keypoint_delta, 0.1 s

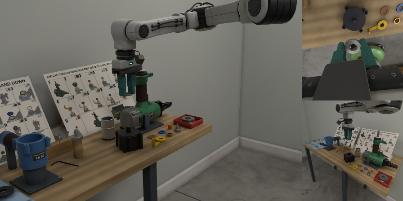R -98 327 1251, 0 100 0, 66 0 75, 34. Camera 555, -1 28 96, 100 3 0

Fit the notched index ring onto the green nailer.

R507464541522500526478500476
